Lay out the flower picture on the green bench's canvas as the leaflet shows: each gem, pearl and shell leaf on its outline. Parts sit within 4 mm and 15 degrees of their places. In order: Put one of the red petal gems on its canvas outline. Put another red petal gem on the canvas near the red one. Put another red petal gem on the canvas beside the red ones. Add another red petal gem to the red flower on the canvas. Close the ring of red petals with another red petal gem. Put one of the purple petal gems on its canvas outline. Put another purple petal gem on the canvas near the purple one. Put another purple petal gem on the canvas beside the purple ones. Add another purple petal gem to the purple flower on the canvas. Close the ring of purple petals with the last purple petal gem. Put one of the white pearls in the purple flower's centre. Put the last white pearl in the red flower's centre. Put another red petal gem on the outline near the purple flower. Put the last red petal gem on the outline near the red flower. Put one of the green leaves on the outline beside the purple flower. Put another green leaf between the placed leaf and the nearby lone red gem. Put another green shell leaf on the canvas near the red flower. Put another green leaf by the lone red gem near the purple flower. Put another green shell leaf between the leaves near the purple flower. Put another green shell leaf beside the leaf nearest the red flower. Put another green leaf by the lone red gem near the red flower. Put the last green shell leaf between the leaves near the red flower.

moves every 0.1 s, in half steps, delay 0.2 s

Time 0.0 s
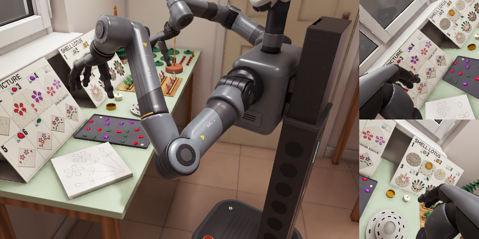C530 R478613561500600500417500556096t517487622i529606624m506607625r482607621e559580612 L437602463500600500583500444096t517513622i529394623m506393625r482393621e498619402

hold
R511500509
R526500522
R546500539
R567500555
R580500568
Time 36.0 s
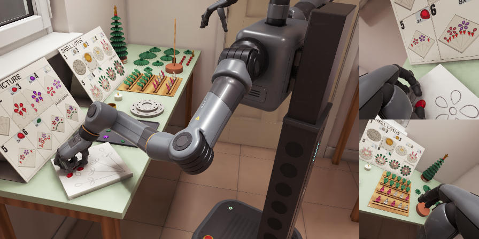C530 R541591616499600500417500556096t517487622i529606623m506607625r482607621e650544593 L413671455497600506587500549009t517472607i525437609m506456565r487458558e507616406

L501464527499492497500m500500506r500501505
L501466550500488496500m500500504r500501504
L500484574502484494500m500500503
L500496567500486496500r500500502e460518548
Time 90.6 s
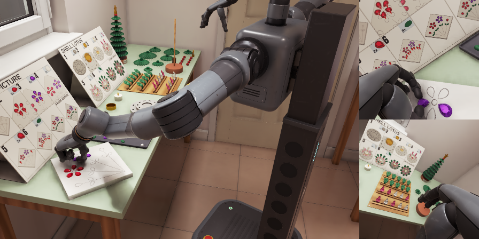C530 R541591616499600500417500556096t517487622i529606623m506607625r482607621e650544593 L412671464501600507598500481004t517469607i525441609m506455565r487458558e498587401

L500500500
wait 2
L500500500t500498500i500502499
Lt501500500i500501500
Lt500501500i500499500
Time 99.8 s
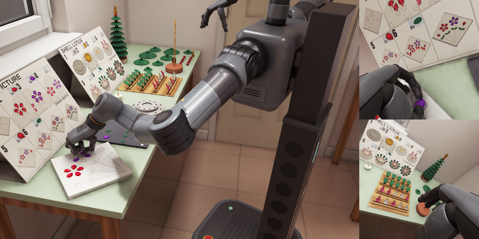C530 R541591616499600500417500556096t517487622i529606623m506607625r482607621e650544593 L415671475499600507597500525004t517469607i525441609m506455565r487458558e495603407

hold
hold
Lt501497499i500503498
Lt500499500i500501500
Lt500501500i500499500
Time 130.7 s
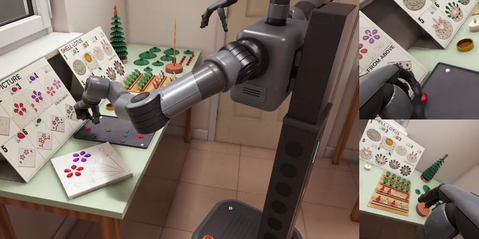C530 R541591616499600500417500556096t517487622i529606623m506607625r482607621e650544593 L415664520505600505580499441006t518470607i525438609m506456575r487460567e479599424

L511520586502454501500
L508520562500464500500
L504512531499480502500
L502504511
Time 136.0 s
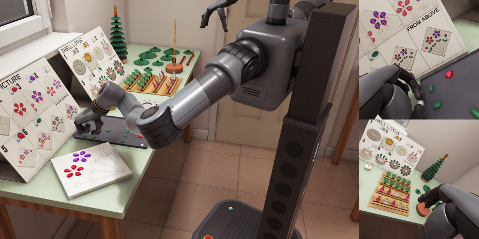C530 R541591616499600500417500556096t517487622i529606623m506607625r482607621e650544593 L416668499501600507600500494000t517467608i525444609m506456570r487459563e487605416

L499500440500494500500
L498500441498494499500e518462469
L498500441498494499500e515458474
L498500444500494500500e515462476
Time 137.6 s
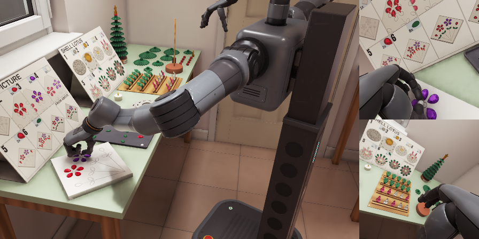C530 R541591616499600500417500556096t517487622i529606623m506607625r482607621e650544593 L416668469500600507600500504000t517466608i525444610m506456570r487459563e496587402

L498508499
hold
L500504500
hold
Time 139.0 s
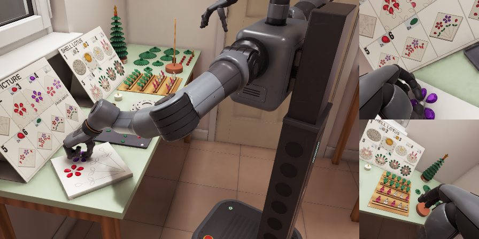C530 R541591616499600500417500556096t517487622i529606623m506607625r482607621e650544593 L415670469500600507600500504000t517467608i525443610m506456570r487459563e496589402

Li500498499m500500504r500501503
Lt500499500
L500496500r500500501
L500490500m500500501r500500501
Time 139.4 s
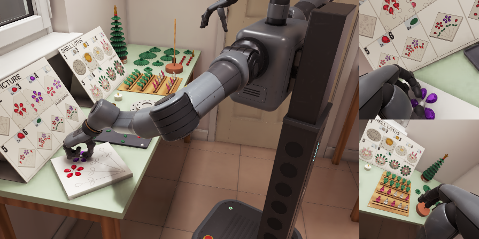C530 R541591616499600500417500556096t517487622i529606623m506607625r482607621e650544593 L415670469500600507600500504004t517469608i525439609m506456573r487460565e496589402

L502484501
L504478500
L511472505499508502500
L520470513498516503500
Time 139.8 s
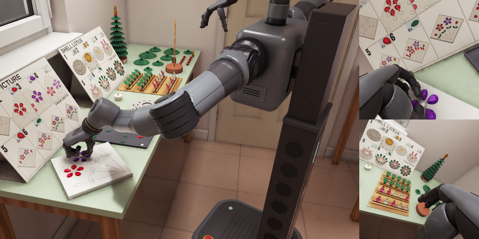C530 R541591616499600500417500556096t517487622i529606623m506607625r482607621e650544593 L415668469500600507600500504003t517468608i525439609m506456575r487460566e496588402

L535482523498520506500
L541494529498520506500
L529500518500514504500
hold
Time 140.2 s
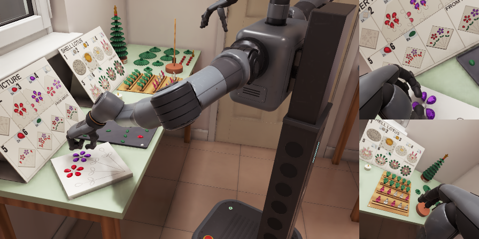C530 R541591616499600500417500556096t517487622i529606623m506607625r482607621e650544593 L420663472498600506600503495003t517468608i525439609m506456575r487460567e497581401

hold
hold
hold
L524500515499510502500t500503500i500497500
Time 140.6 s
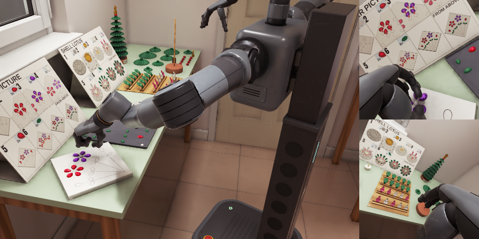C530 R541591616499600500417500556096t517487622i529606623m506607625r482607621e650544593 L423663474496600506599505489003t517468608i525439609m506456575r487460567e498580400

L547500530500522504500t500509500i501492500e506486494
L557500537500526507500t500512500i501487500e507486493
L558500535500524507500t500515502i501484503
L558500535500524507500t500516509i501483510
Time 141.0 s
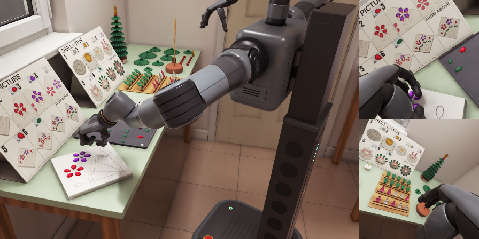C530 R541591616499600500417500556096t517487622i529606623m506607625r482607621e650544593 L428663477495600506598506481008t517471608i526436609m506456575r487460567e499579399

L555500536500524507500t500517514i501483515
L555500536501524506500t500514512
L555500536501526506500t500508507
L555500536501526506500
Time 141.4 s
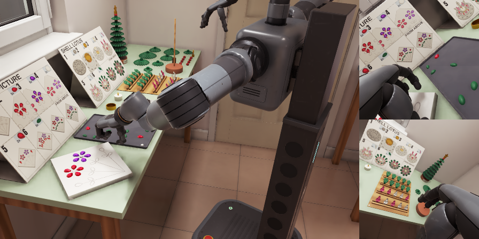C530 R541591616499600500417500556096t517487622i529606623m506607625r482607621e650544593 L440663485490599507592512463038t517490617i527414620m506456575r487460567e501579398

L557500534503524507500
L554500535503524507500e507516497
L550502530503524507500e506514499
L539504525502522504500
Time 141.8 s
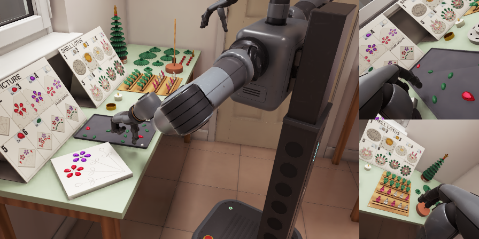C530 R541591616499600500417500556096t517487622i529606623m506607625r482607621e650544593 L452663493487599510583516447049t517498624i528409625m506456575r487460567e503582397

L526508515502516504500
L512506508
L503504502500502500500
hold
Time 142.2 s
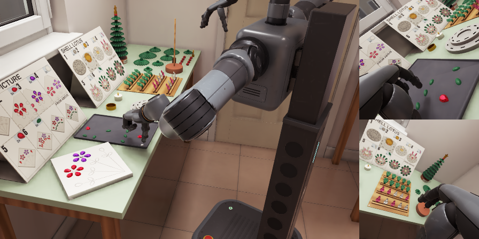C530 R541591616499600500417500556096t517487622i529606623m506607625r482607621e650544593 L461664499484598513573521435049t517498624i528409625m506456575r487460567e504585396

hold
L500510500
L500520500
L500518500
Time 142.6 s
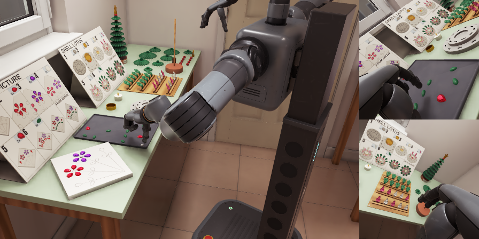C530 R541591616499600500417500556096t517487622i529606623m506607625r482607621e650544593 L461664499485598514572521434049t517498624i528409625m506456575r487460567e504586396

L500514500
L500510500
L500506500
hold
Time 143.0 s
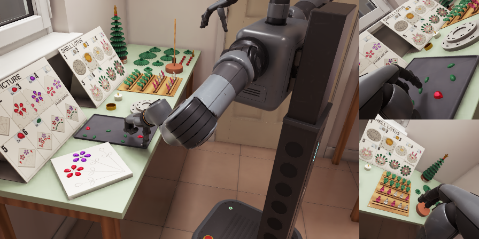C530 R541591616499600500417500556096t517487622i529606623m506607625r482607621e650544593 L461668499485598514572520434049t517498624i528409625m506456575r487460567e505590396

Lt500501500
L497502501
L495502504
L493502507t500501499
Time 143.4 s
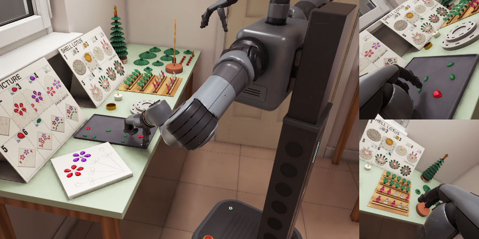C530 R541591616499600500417500556096t517487622i529606623m506607625r482607621e650544593 L461669499485598513572520434048t517498624i528409625m506456575r487460567e505591396

L489502510
L485502512t500499500
L484500514
L487500513
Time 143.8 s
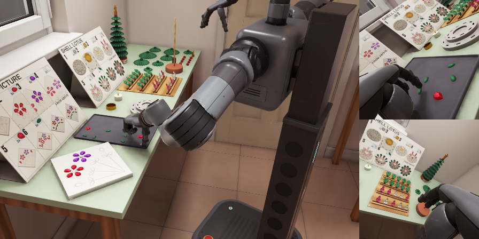C530 R541591616499600500417500556096t517487622i529606623m506607625r482607621e650544593 L460669501485598513572520434051t517500623i528409625m506456575r487460567e504592397

L487500513t500497500
L485500512
L488502511
L490500508t500499501
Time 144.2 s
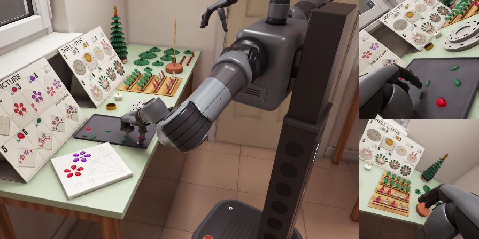C530 R541591616499600500417500556096t517487622i529606623m506607625r482607621e650544593 L457669503485598513573520434050t517500623i528409625m506456575r487460567e502595399

L494500506t500499501
hold
hold
L500496500
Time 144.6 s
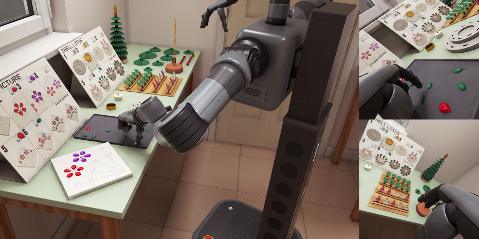C530 R541591616499600500417500556096t517487622i529606623m506607625r482607621e650544593 L455669505485598513572520434049t516499624i528409625m506456575r487460567e501596400

L501488498t501499500
L508476491
L516470486
L513478491t500501500
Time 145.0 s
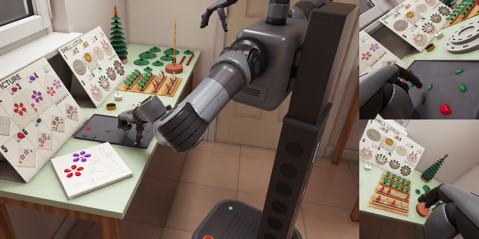C530 R541591616499600500417500556096t517487622i529606623m506607625r482607621e650544593 L455668505485598513572520434049t516498624i528409625m506456575r487460567e501595400

hold
hold
hold
hold
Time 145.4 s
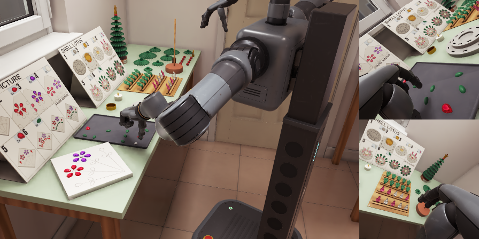C530 R541591616499600500417500556096t517487622i529606623m506607625r482607621e650544593 L457663503485598514572521434049t517499624i528409625m506456575r487460567e501590399

L494492491499500497500t500499500i500503497e492472502
L486484484498500496500t500495496i499509490
L479476474494500494500t500490489i499512485
L471468467494498494500t500488485i499510488
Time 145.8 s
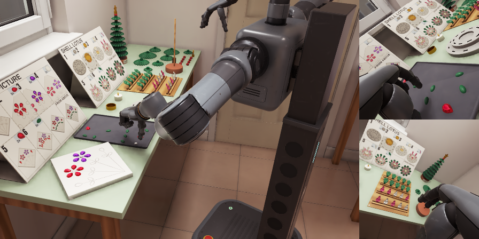C530 R541591616499600500417500556096t517487622i529606623m506607625r482607621e650544593 L456663503485598514573520434049t517499624i527410624m506456575r487460567e501588399

L469466463494498494500t500490487i499510493
L472468470t500490493i499510498
L474468471496500495500t500490498i499506500
L472466465493500493500t500490500i499505500
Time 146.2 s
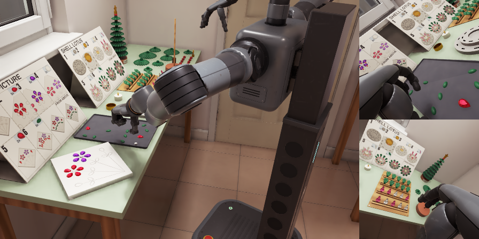C530 R541591616499600500417500556096t517487622i529606623m506607625r482607621e650544593 L450657496489599510574514434028t517485610i527425610m506456575r487460567e499569401

L452452450493496493500t500499500i500501500
L455454447493496493500t500503499i500502499m500500498r500500498
L463460454494498494500t500502500i500502500m500500501r500500501
L465462458494498494500t500497500m500500501r500500501
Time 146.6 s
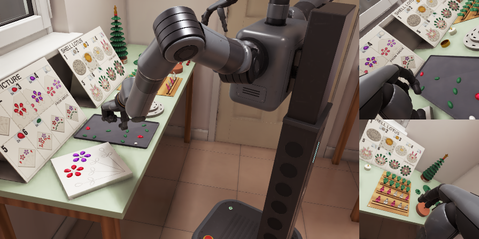C530 R541591617499600500417500556096t517487622i529606623m506607625r482607621e650544593 L444649488493600506575509434014t517475608i526433609m506456575r487460567e498544411

L470468466495498492500m500500501r500500501
L476474475494498494500t500498500
L486484484t500499499i500502499m500500498r500500498
Lt500499500i500501500m500500499r500500499
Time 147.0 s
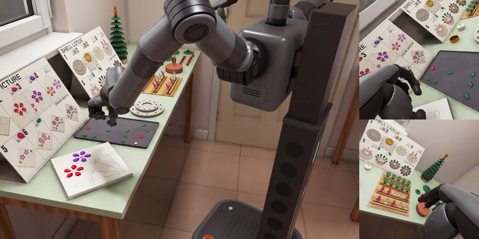C530 R541591616499600500417500556096t517487622i529606623m506607625r482607621e650544593 L437641479499600502576502435013t517475608i526434609m506456575r487460567e503536414

L498498499t500499500i500501500
L498500499t500499500i500501500m500500499r500500499
Lt500499500i500499500m500500501r500500501
L500504500i500499500
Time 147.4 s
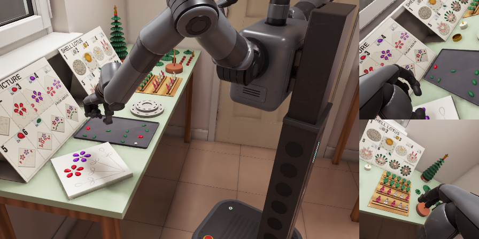C530 R541591616499600500417500556096t517487622i529606623m506607625r482607621e650544593 L435639477500600500577500436011t517474608i526436609m506456574r487460566e504534416

L500514500
L500522500
L500526500
L500520500
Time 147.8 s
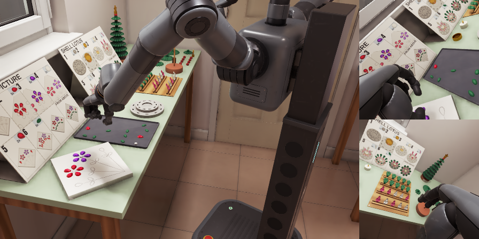C530 R541591616499600500417500556096t517487622i529606623m506607625r482607621e650544593 L435640477500600500577500436011t517473608i526435609m506456575r487460567e503535415

L500510500
hold
hold
hold
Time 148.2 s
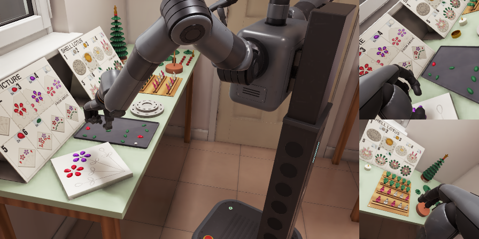C530 R541591616499600500417500556096t517487622i529606623m506607625r482607621e650544593 L435644477500600500577500436010t517473608i526435609m506456575r487460567e501538415

hold
L500502504502500501500
L499502513503502502500
L499502523506502506500
L498504532508502510500
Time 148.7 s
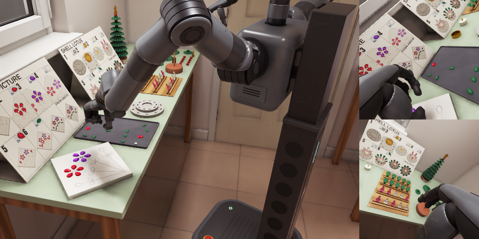C530 R541591616499600500417500556096t517487622i529606623m506607625r482607621e650544593 L435644478499600501576501436010t517473608i526435609m506456575r487460567e501538414

L497504541511504512500
L495504544513504513500
L495500552512502515500e486566470
L496500554511500516500
